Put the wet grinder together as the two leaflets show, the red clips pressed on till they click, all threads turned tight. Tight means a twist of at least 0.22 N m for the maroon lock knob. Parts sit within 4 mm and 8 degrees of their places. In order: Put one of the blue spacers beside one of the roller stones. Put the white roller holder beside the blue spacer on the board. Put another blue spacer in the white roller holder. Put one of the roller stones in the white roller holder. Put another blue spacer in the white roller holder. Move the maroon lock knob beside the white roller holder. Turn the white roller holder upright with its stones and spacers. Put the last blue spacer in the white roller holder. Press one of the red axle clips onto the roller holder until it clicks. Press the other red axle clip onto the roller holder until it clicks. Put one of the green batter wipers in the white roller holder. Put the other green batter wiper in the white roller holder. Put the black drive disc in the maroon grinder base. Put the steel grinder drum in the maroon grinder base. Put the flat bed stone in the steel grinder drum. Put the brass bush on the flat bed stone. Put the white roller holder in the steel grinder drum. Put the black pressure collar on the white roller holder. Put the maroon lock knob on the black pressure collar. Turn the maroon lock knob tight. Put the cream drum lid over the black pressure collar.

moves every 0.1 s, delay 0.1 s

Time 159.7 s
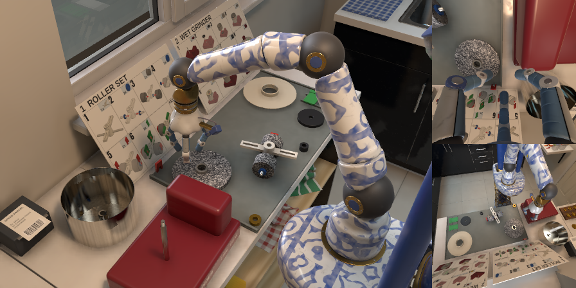C543 R481726486500600500409500458045t500469646i526515646m474516646e554636461

R482507523500526500500
R481509523500525500500
R481513523501525501500
R482518523501525501500
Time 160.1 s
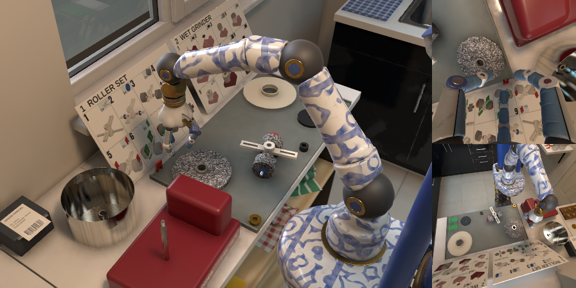C543 R473729496501600499400501494044t500470646i526515646m474515646e545643466

R482523523501526500500
R482527524500526500500
R482531523500525501500
R483534522501525501500
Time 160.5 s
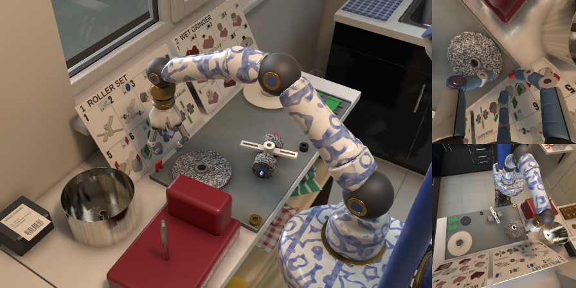C543 R464741507501600499407501537044t500470646i526515646m474515646e534658472

R484535519501522500500
R487534515501517500500
R493527509501510501500
R498517503
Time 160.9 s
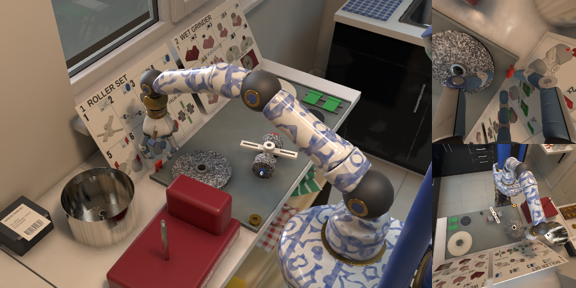C543 R459755514501600500420501559044t500470646i526515646m474515646e526670475

R500509500
R500505500
R500502500500500500500
hold
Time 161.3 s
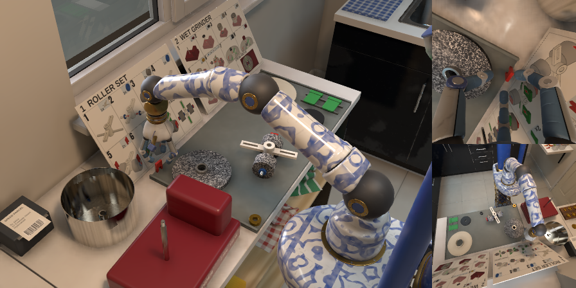C543 R459758514500600500420500560044t500470646i526515646m474515646e526671475

hold
R500500500
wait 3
R499504501
R499510502
R499515502
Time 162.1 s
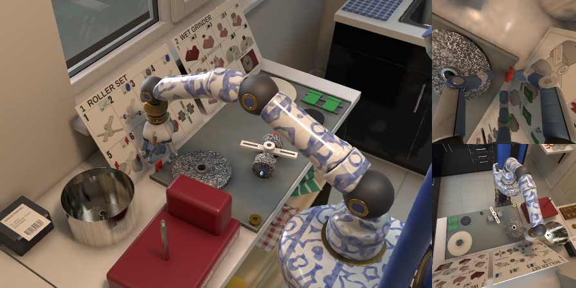C543 R459759514500600500420500560044t500470646i526515646m474515646e526672476

R499518501
R499515500
R500509500
R500505500
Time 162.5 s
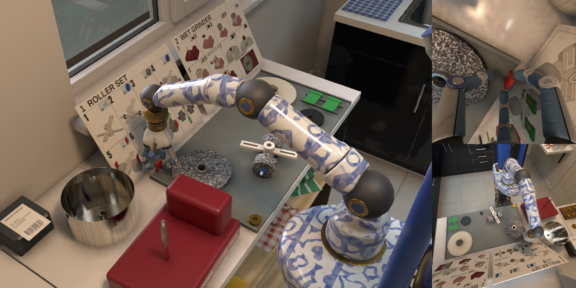C543 R458766514500600500420500560044t500470646i526515646m474515646e524676477

R500503500
hold
hold
hold
hold
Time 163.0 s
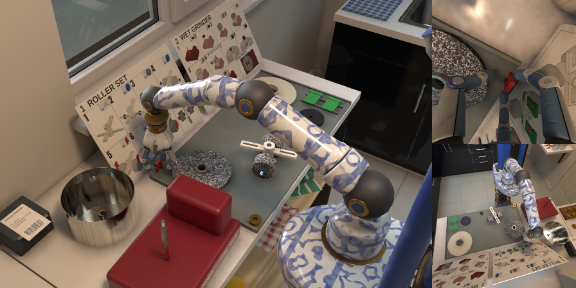C543 R458767514500600500420500560044t500470646i526515646m474515646e524677477

Ri492496500m508496500
hold
Ri494496500
Rm503498500
Ri497498500m503498500
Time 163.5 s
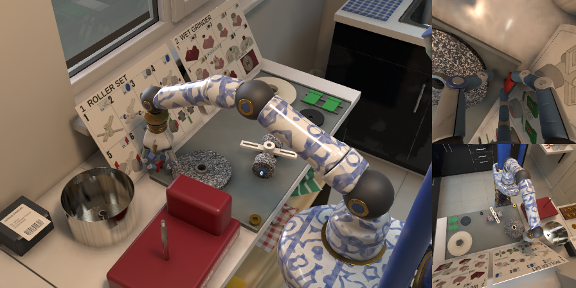C543 R458767514500600500420500560034t500470646i520511647m480511647e524677477

Ri495498499m505497499
Ri493498499m506497499
Ri492498498m507497498
Ri492499498m508498498
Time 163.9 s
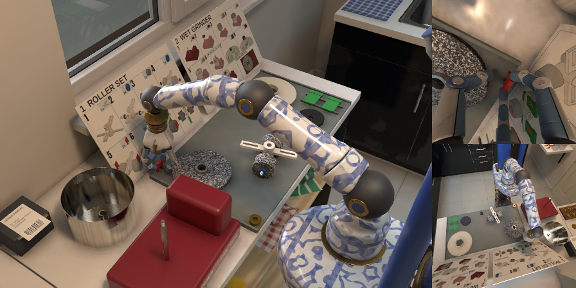C543 R458767514500600500420500560032t500470646i519510647m481509647e524677477

Ri491500497m509500496
hold
hold
R500493500
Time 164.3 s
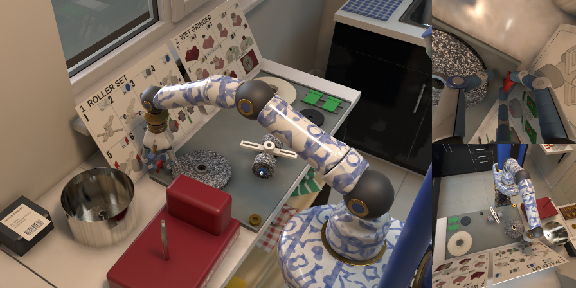C543 R458767514500600500420500560032t500470646i519510647m481510647e524677477

R502484500
R508476499500504500500
R518472497500508500500
R530470494500514500500
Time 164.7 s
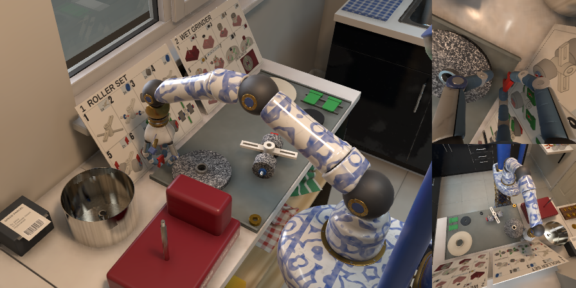C543 R460760514500600500422500563032t500470646i519510647m481510647e526672476

R540471493500519500500e530454492
R547474492499522499500
R549477492499522499500
R550482491500523499500
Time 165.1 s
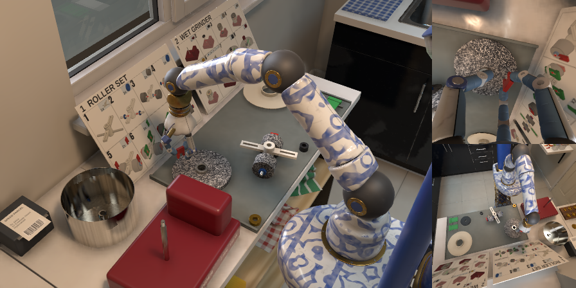C543 R478748511499600500442500582032t500470646i519510647m481510647e538653472

R552487490500524499500
R553492491499525499500
R553495491499525499500
R554498490499525499500
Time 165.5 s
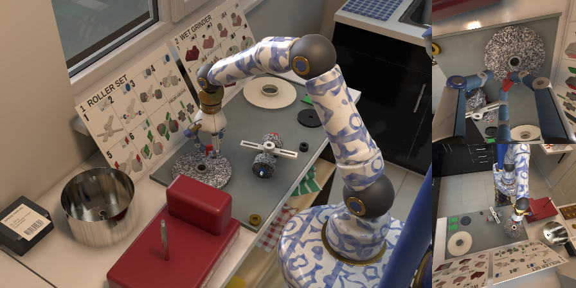C543 R500743507499600500474500597032t500470646i519510647m481510647e551639464

R554501490499524499500
R553505491500524499500
R551509491500524499500
R545514492499521499500
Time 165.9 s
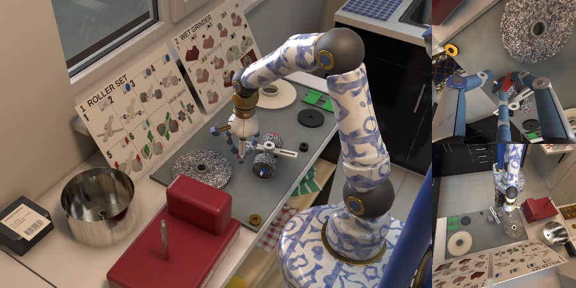C543 R523745503499600500510500599032t500470646i519510647m481510647e562631456

R535517493499516499500
R521517496500510499500
R508514499
R502510500
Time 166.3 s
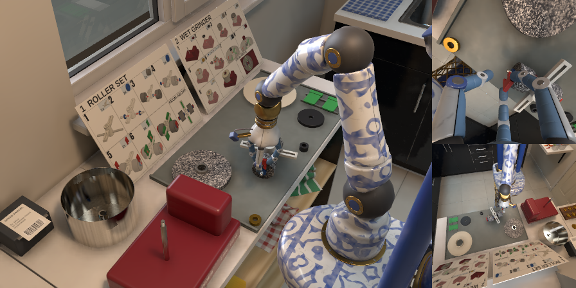C543 R535752500499600500531500595032t500470646i519510647m481510647e566630455

R500505500
hold
R499500500
hold
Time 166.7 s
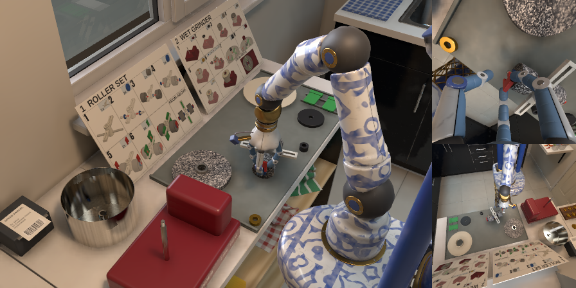C543 R535754500500600500531500595032t500470646i519510647m481510647e565630456

R500500500
hold
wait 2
R501504503500500501500
R501508505500499503500
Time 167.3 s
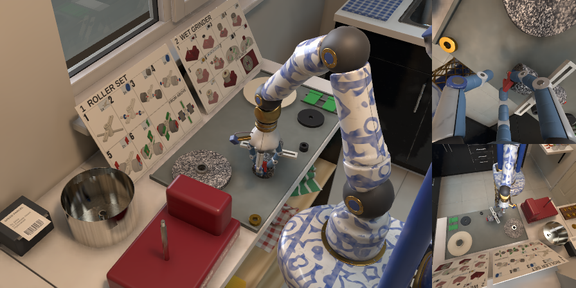C543 R536754501499600500530500595032t500470646i519510647m481510647e565630457

R501512503
R501513501
R500511500
R500508501
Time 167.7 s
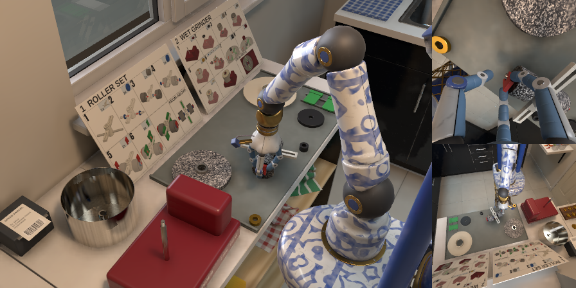C543 R536759502497600500530501596032t500470646i519510647m481510647e564632460

R501505501
R500504501
R500502500
hold
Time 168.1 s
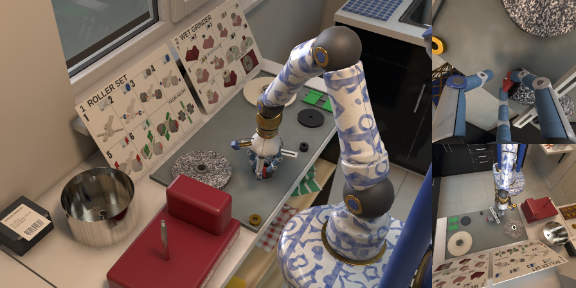C543 R536761502497600500530501596032t500470646i519510647m481510646e562633462

Ri499500499m501502500
Ri499501498m502502500
Ri498501497m503503500
Ri497500497m505503500
